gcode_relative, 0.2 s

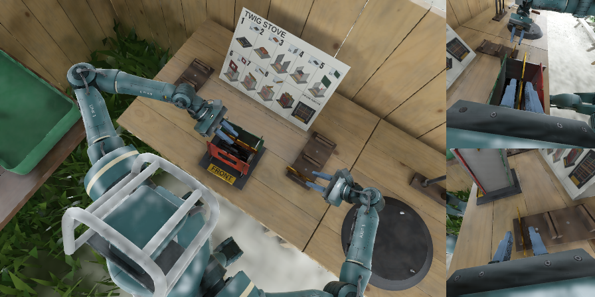R 526 -148 70, -18 75 -64, 97 24 1, 34. L 389 132 174, 25 -79 -56, -95 -30 -1, 19. Base. Camera 131 -109 1122, 21 23 -95, 75 -66 1

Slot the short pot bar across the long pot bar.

T1 G91 G1 X-1.1 Y6.2 Z-18.2 A0.1 B-0.6 C-0.5 S33.8
T2 G91 G1 X-0.1 Y1.1 Z5.6 A0.0 B0.0 C0.0 S34.5
